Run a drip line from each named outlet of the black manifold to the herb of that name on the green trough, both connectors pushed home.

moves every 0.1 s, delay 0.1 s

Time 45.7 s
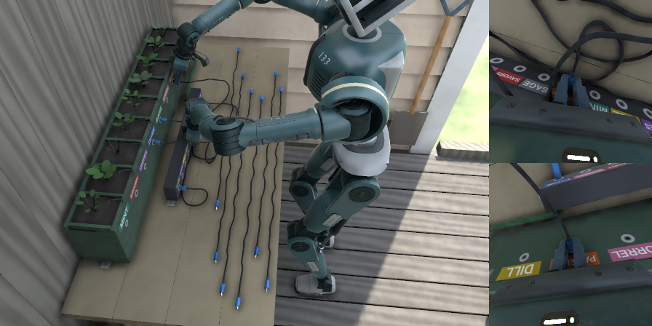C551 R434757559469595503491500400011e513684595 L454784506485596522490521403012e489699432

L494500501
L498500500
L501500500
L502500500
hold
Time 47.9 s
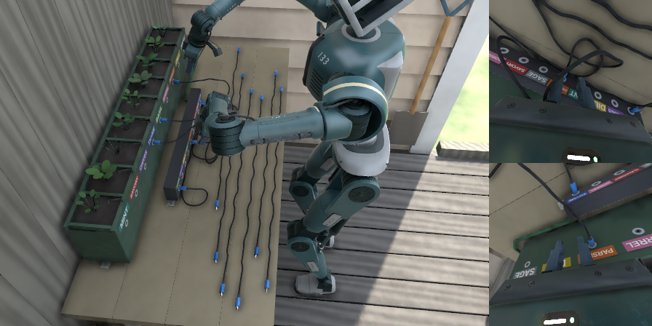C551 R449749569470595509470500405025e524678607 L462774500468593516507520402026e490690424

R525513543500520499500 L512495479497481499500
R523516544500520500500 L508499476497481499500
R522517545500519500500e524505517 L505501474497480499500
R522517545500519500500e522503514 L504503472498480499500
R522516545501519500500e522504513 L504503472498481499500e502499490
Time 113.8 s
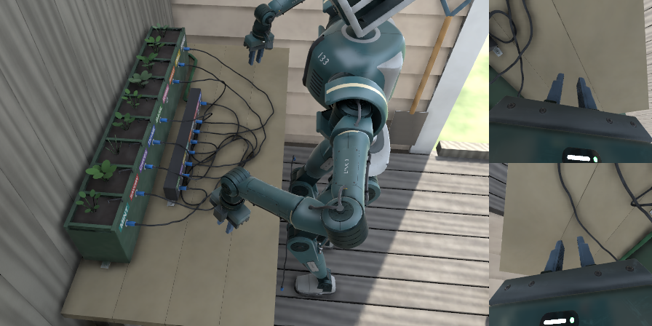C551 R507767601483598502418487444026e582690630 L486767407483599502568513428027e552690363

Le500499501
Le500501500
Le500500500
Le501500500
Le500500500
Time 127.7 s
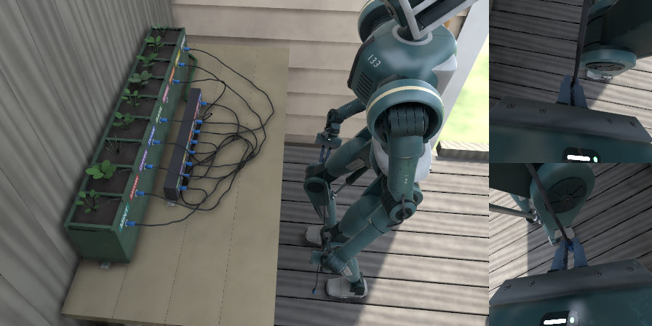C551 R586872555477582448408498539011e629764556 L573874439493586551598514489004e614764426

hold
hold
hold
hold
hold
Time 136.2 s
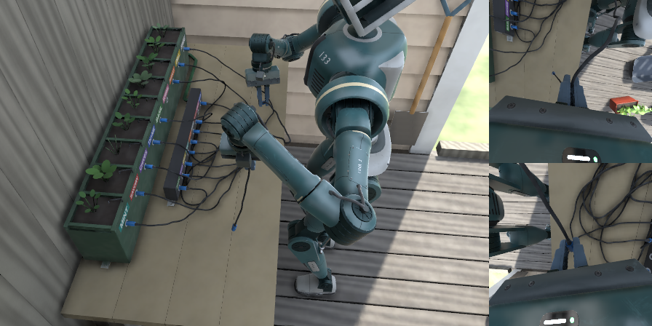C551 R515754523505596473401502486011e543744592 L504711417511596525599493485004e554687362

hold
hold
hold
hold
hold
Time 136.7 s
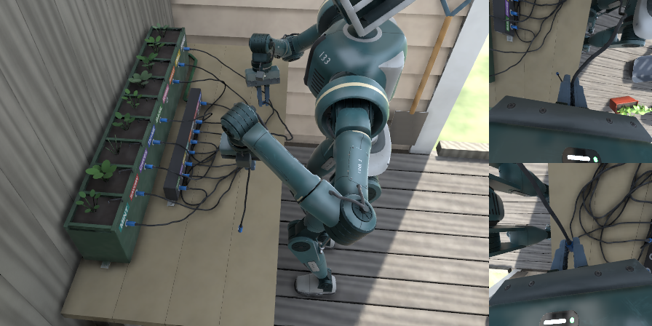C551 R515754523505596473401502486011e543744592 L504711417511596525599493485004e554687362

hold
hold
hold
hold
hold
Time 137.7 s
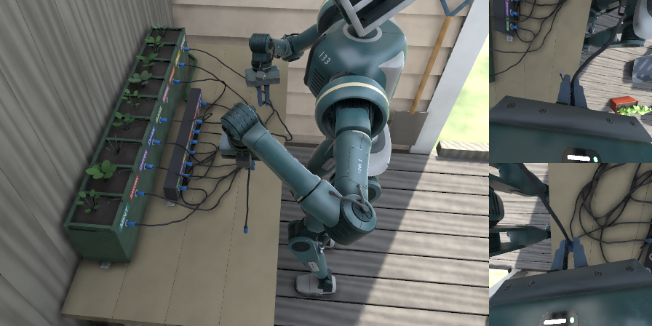C551 R515754523505596473401502486011e543744592 L504711417511596525599493485004e554687362

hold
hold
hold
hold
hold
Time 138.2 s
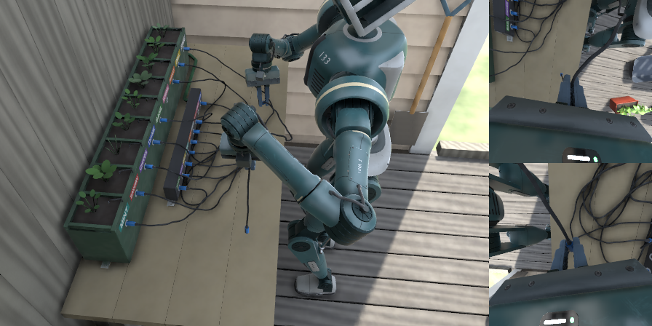C551 R515754523505596473401502486011e543744592 L504711417511596525599493485004e554687362

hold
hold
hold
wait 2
Le498505500
hold
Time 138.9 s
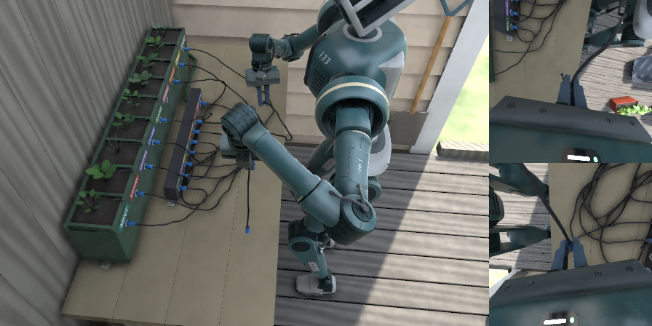C551 R515754523505596473401502486011e543744592 L504711417511596525599493485004e554687362

Le495508500
Le494512501
Le492516502
R499501501 L499502500
R497501504501502500500e499495507 L497504502
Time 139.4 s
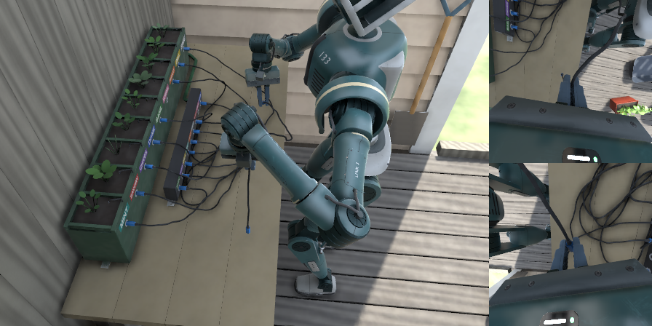C551 R515754523505596473401501486011e543744592 L504711417511596525599493485004e551692363

R492503510502504500500e498489514 L493509504499499501500e500495500
R488505516503507499500e499484520 L487515507499497502500
R484508522503509499500e502479525 L484520512499496502500
R484510527504509500500e504475529 L483522516499497502500
R488512533505509500500e509471532 L487520521498497502500
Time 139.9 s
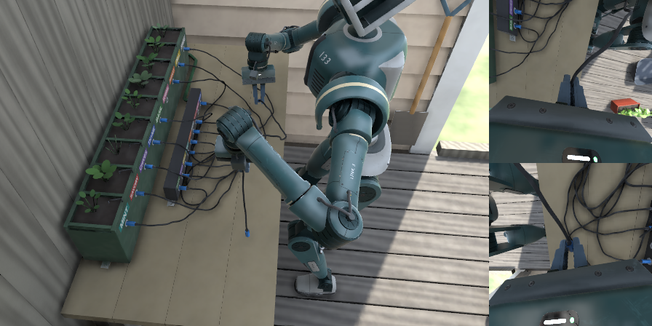C551 R510756529504597476400503495011e543738599 L499717419509597524599494489004e547696364

R492513539506509501500e516472532 L491516526497496503500
R496513542506508501500 L495512529496496503500
R499514544506506501500 L497512532496496503500
R501515546506506501500 L499514534496496502500
R502515548506506501500 L500517536495496502500
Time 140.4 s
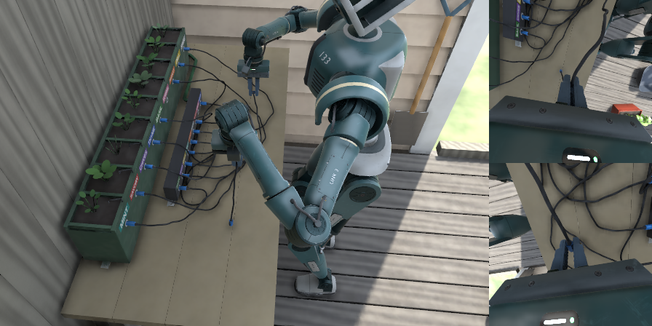C551 R506763549500599486400502510011e552726614 L495725433503598518600498495004e534708372

R504514549506505500500 L501521537495497501500
R504513549506504499500 L501523537495497501500
R504513549505504499500 L502526538494497500500e472516531
R504513549505504499500 L502526538493497500500e473512532
R504513547505503499500e522483509 L501528536493497501500e477510531
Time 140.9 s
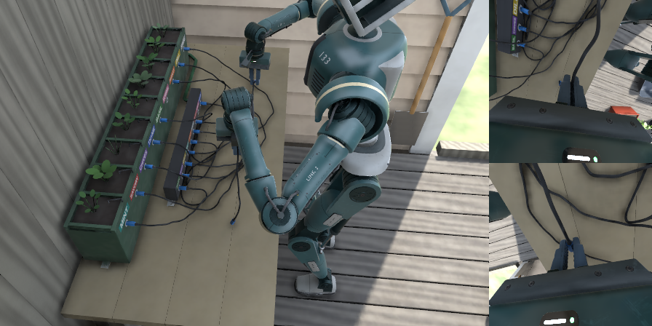C551 R508770574499600496402500519011e567716624 L495736452500600509600500501004e518718386

R504512545505503500500 L501530533493497501500e481511531
R504512542504502500500 L502533530493498501500e485513530
R503512541504502500500 L502534528493498501500e487512529
R503511538504502500500 L502534527493498501500e486503526
R504511536504501500500 L501534525493498501500e484495524
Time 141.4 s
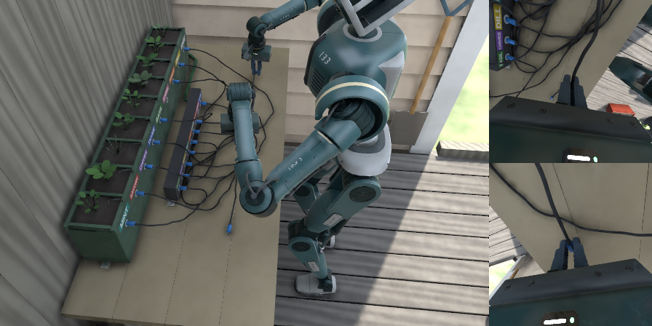C551 R509777597500600503403499523011e576707628 L496752469499600495600501506004e508724402

R503510532504501500500 L501531521493499501500e484491522
R503511526504501499500 L501529517494500501500e485490520
R502509520 L501526513495500501500e488490518
R502509516502500500500 L501524510495500500500e490492516
R502509514502500500500 L501522509495500500500e492494517
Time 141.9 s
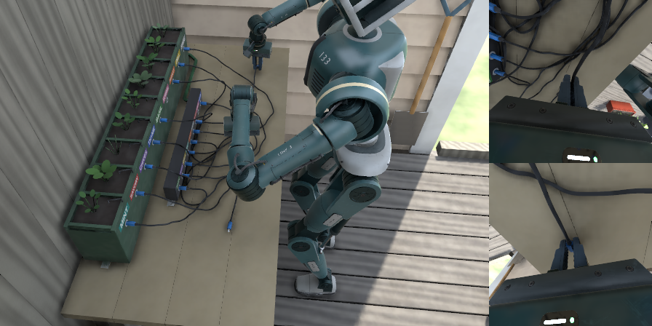C551 R511782612501600510403499525011e578704629 L497768479497598482600504507004e501720414

R502509513502500500500 L501523508495500500500e492495518
R501508512502500500500 L500521507496500501500e495498516
R501507511502500500500 L501519507497500501500
R500505508 L501513506498500500500
R500504505 L501508503498500500500
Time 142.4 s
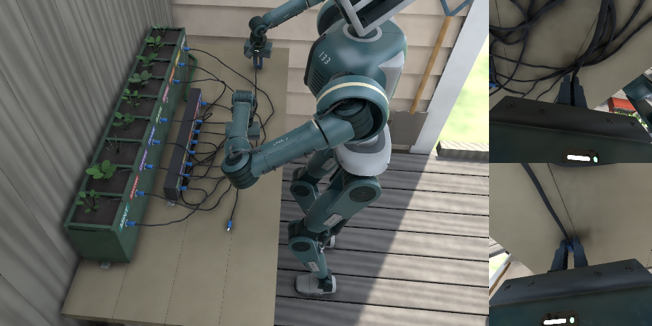C551 R511787619501599513403498525011e579704629 L497779483497597474600505507004e497719422

R500502502 L500504501
hold
hold
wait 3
R501499500 L500499500
hold
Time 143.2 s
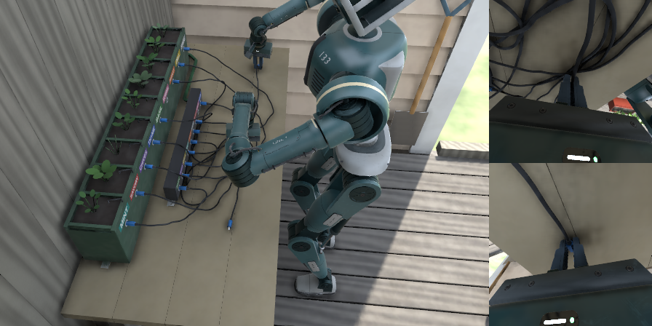C551 R512788620501599513403498525011e579704629 L497782484497596473600505507004e498720424

R501500500
L501500500
hold
hold
hold
R500500500500500500514 L500500500500500500522
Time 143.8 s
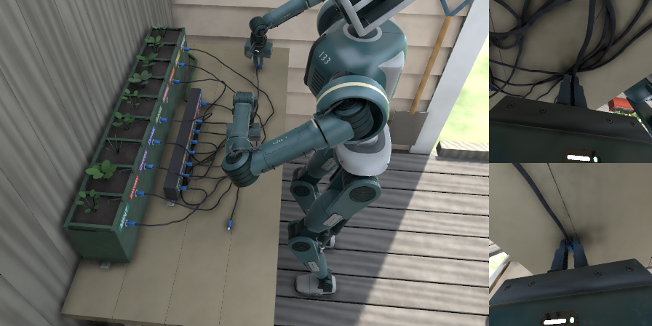C551 R512788620501599513403498525011e579704629 L497782484497596473600505507004e498720424

hold
hold
hold
hold
hold
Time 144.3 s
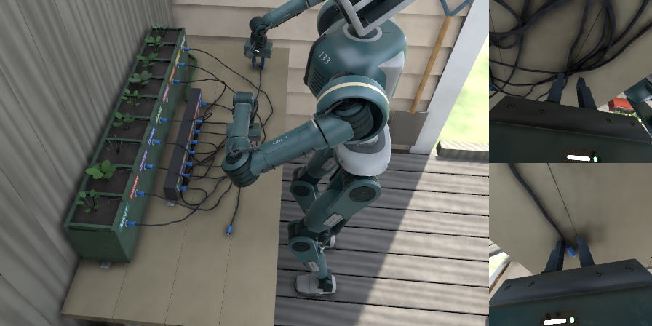C551 R512788620501599513403498525025e579704629 L497782484497596473600505507026e498720424

R500499500
R500497500 L500497500e497495501
R500493500 L500493499e495489500
R500486500502500499500 L499487496e494484497
R500481499504499498500 L498483489499501499500e496484490
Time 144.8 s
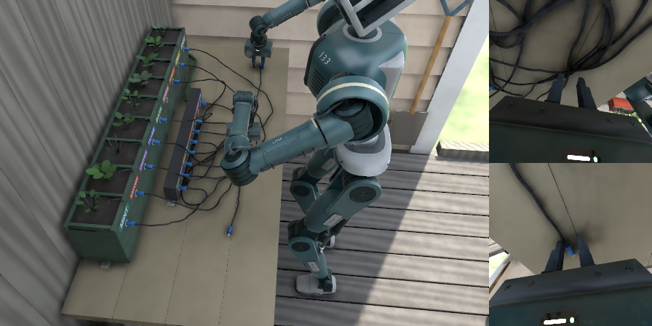C551 R512787620501599513403498525025e579703629 L497780484496596473600505507026e497718424

R500481498508498497500 L496484476499503499500e500485477
R500485498511498496500 L495489464499505499500
R499490498511498496500 L493493454499506498500
R499493499508499497500 L493497448498506498500
R500497499 L492498446498506498500
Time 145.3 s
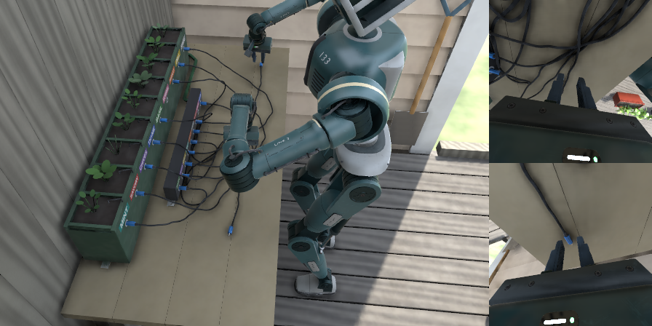C551 R512778620506596527403499522025e577704629 L495774470496596472600504500026e498710411

L492499446498507498500
L492499447499507498500
L492502449499506499500
L492506452499504499500
L492509456
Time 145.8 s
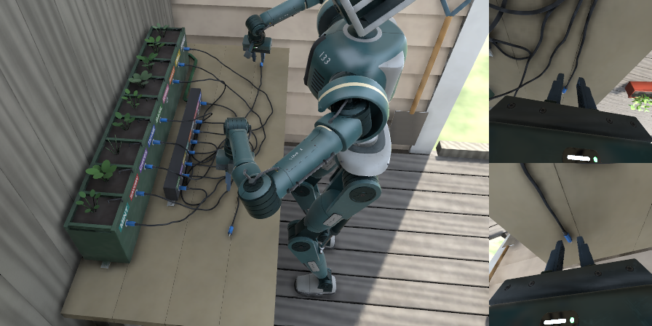C551 R512778619507595530402500522025e577705628 L491773442496595470599501489026e511704388

L493511462499501500500
L495512470
L497509481
L498505489
L499502496
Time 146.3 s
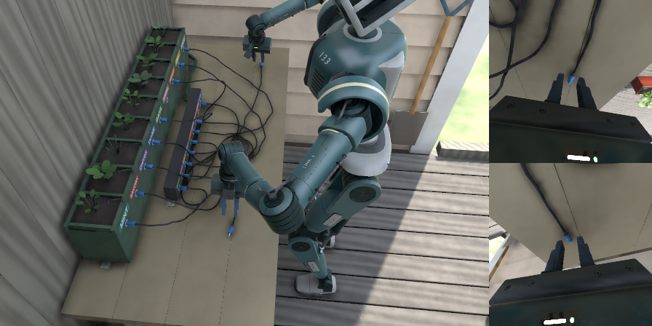C551 R512778619507595530402500522025e577705628 L488779425496595469599500486026e521701377

hold
hold
L500500500
R501501501500498500500 L500502496500502500500
R502504503500496500500 L501505491500504500500
R505508506500492500500 L503510487500506500500
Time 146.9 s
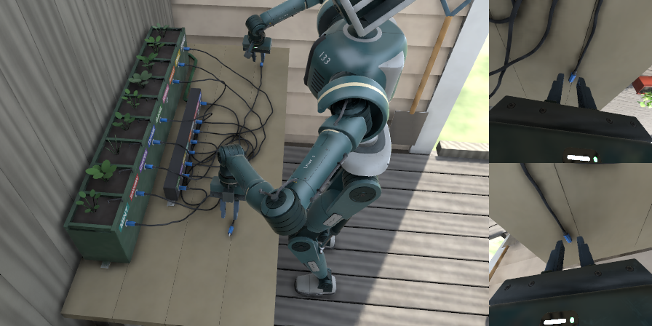C551 R512778620506595530402500521025e577705628 L488779423495595469599500485026e522701377

R507511508500489500500 L503515485500507500500
R507513507500489500500 L502518489
R504514505500491500500 L501517494500502500500
R502514503 L499512499
R501514501 L500508500500500500474
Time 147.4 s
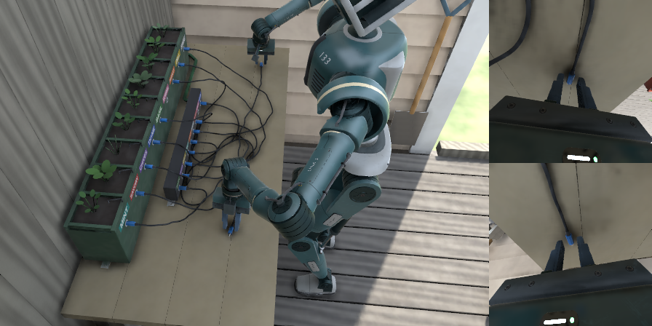C551 R515783623501595531400500505025e580702629 L489787417493595470597500477026e526702374

R500510500
R500505500
hold
hold
R500501500500500500474
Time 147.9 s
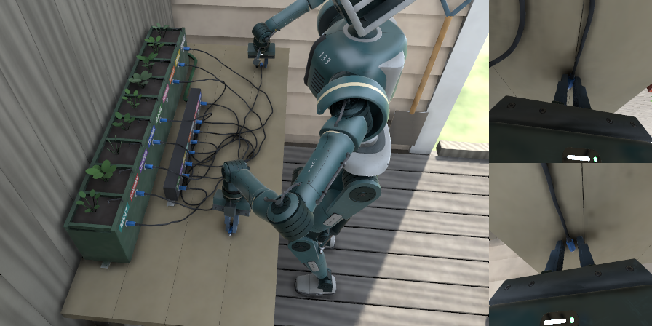C551 R515788623501595531400500504025e579704629 L489789417493595470597500477012e526703375

hold
hold
hold
hold
hold
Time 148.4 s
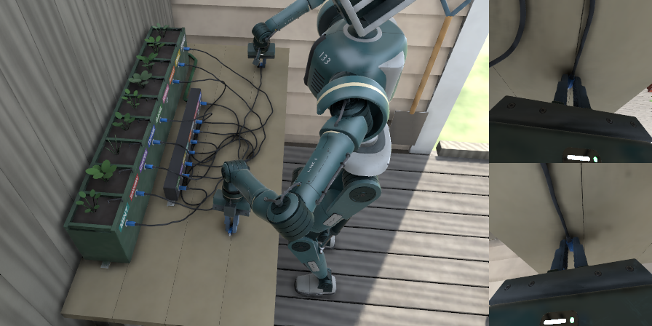C551 R515788623501595531400499504011e579704629 L489789417493595470597500477012e525703375

R500498500500499499500 L499498500
R500495499 L499495501500501500500
R498488496500496501500 L498488506500503501500
R495484491500493503500 L496483512500506502500
R490482482499489504500 L491480524501510503500
R486484474499486504500 L487479537501513504500
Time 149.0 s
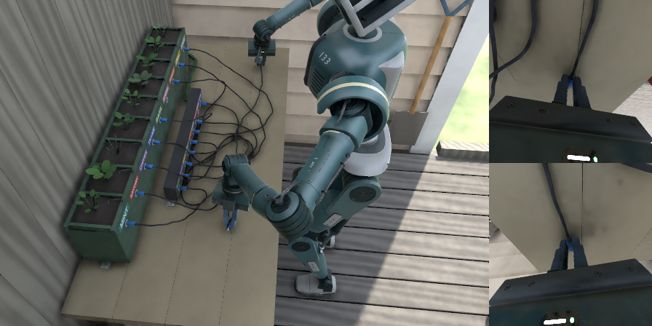C551 R514783620497595531400498497011e580702629 L488783421489595471596502471012e525702375

R483486468499483505500 L484480547502516504500
R482488464499481505500 L483481552502518505500
R481490462498480505500 L481482554503518505500
R481491462498480506500 L481483554503518505500
R480494462497480506500 L480484555504518505500e473498531
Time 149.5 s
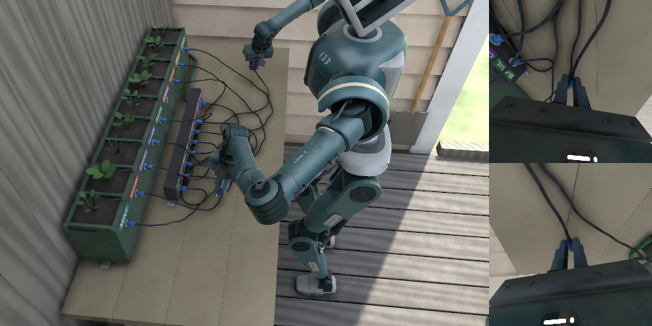C551 R505776603479594525407489465011e578704629 L479773446474594480583511445012e513703385

R480497462497481505500 L480485556504519505500e475496530
R479499462496481505500 L480486556505519504500
R480499462496481505500 L480487555505519503500
R480500462496480505500 L480486555505518503500
R480500462495480504500 L480486556505518504500
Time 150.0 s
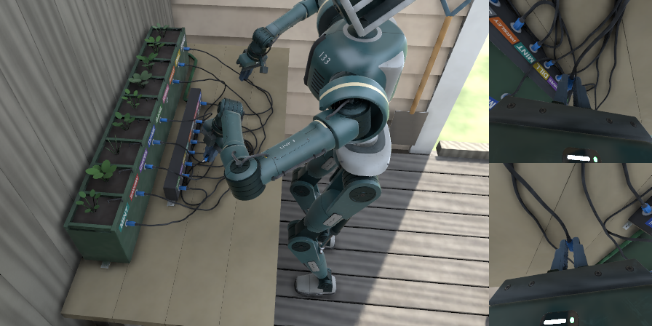C551 R495774583464593510426478437011e573712626 L469766475464593497559521422012e500702401

R480500462495481504500 L481486556505519504500
R480500461495481504500 L481486556506519503500
R481500461495480503500 L481486556506519502500
R481500462495480503500 L481487555506519502500
R481502462494480503500 L481488555506519502500
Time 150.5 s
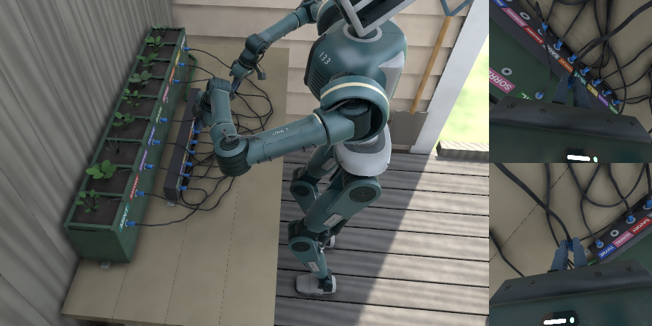C551 R484774563458590488454468417011e564721621 L458759504462590519529531409012e493701418

R480504463494481502500 L481489554506518501500
R479508465495482502500 L481495550506518501500
R477513468495483502500 L481502545506518501500
R476515475495486501500 L481507533505514500500
R478514483497490500500 L483508523504510500500
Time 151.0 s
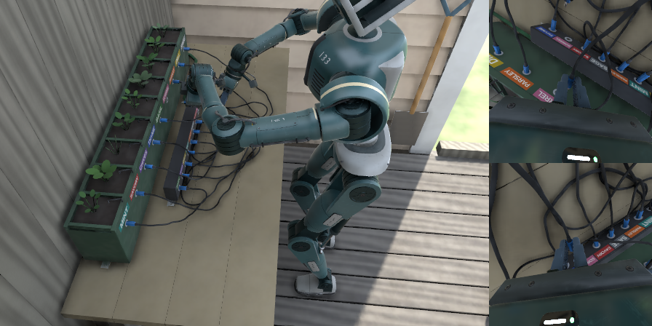C551 R473778545463587467484458410011e553729613 L448756530470587539498541409012e490702436

R481509492498494501500 L485507513503506500500
R486505498499497501500 L488504505
R492501501 L492502500500501500500
R496500501 L496501500
R498501501
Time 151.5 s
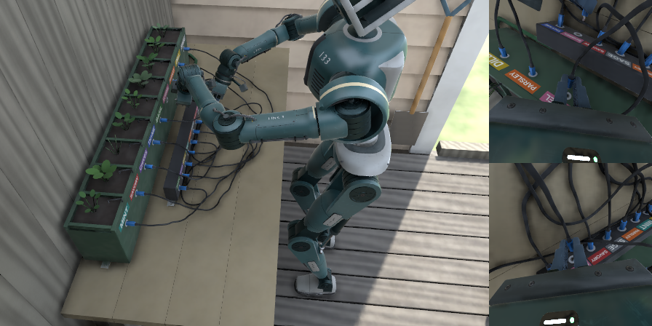C551 R466781542465585461492456411011e546731608 L442759534473586544491543410012e491704443

L499500500
hold
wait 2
R498500501 L497500499
R494500502500500499500 L493501499500501499500
R488500503 L488501499500502498500
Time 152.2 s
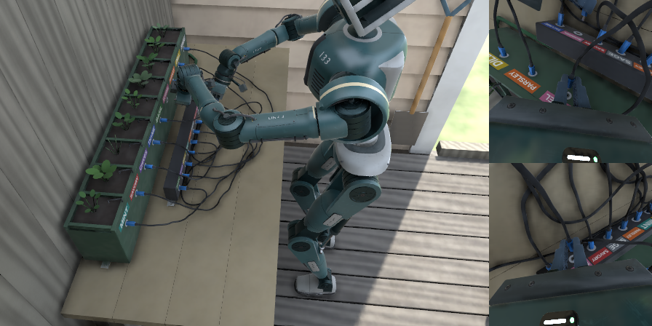C551 R465782542465585461491456411011e546731607 L441759534473586544491543410012e491704444

R485501504499500498500 L486501500500502497500
R486501504 L486500500
R488501503 L487500501
R487500501 L487500501
R486500501 L486500501
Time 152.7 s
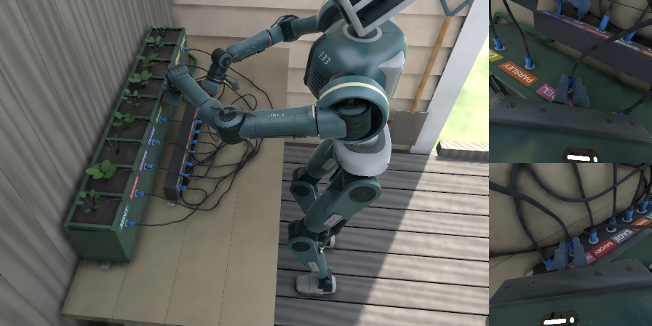C551 R459782544467586461490455411011e542731605 L435759534477587545491544411012e491704449

R484500502 L483501501
R483501502 L482501502
R484500502 L483501501
R485500502 L484501501
R490500501 L488500501
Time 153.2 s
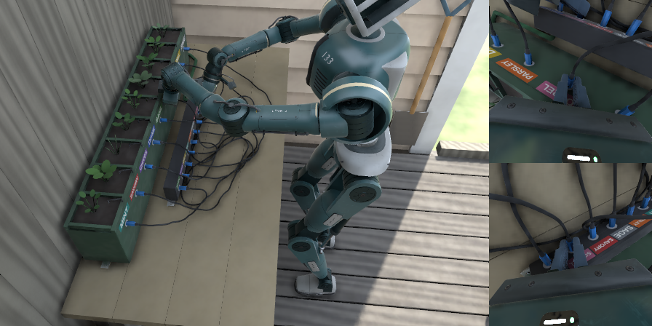C551 R457782544470587460490456411011e538731602 L433759534480588544491543410012e493704455

R495500501 L493500500
R499500500 L497500500
R501500500 L500500499
R501500500 L500500499
L500500499
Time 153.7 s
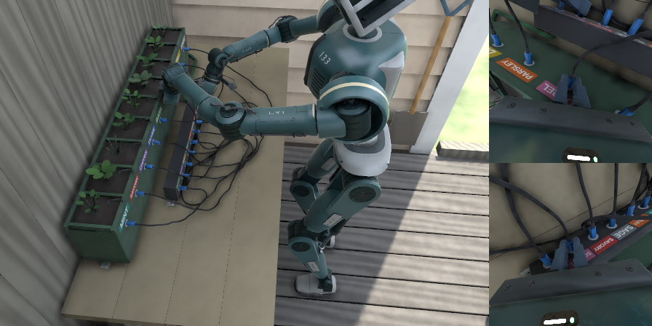C551 R457782544467586461491456411011e540731604 L433759534478587545491544410012e492704451

hold
hold
hold
L497500499
L494500500
L489500501500501500500
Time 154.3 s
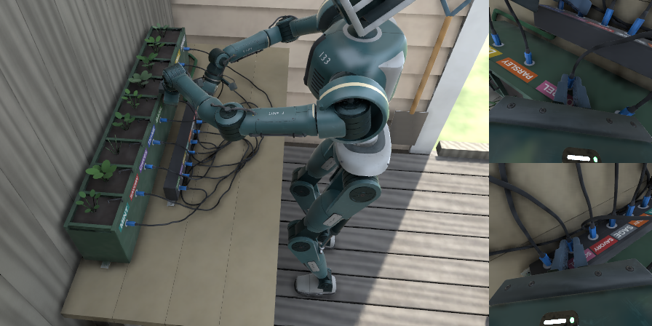C551 R457782544467586461491455411011e540731604 L433759534478587545491544411012e492704451

L484500501500501501500
L482500501
L483500501
L488500501
L493500500
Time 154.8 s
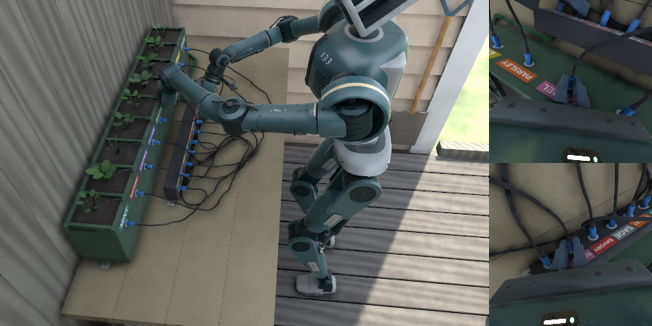C551 R457782544466586461490456411011e540731603 L433759534482588544490543410012e493704456

L498500500
L501500500
L502499500
hold
hold
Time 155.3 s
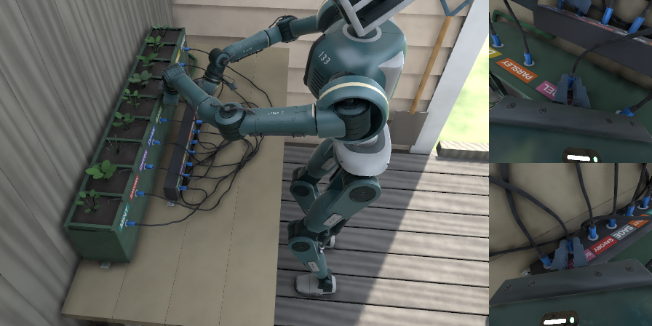C551 R457782544467586460491455411011e540731604 L433759535478587545490544411012e492704451

hold
hold
R501500500500500500514 L502499499500500500514
hold
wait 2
R500499501 L500499500
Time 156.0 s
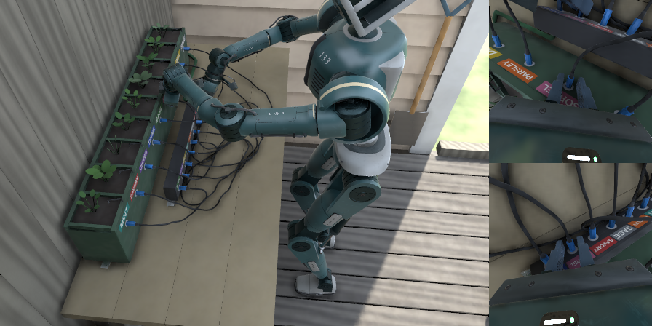C551 R457782544467586460491455411025e540731604 L433759534478586545490544411026e492704451

R501497501 L501497499
R504492502501500501500 L505491495500500501500
R509486503502500501500 L510486491499500502500
R517479503504500501500 L518482484498500503500
R526475501506500500500 L527480478496500503500
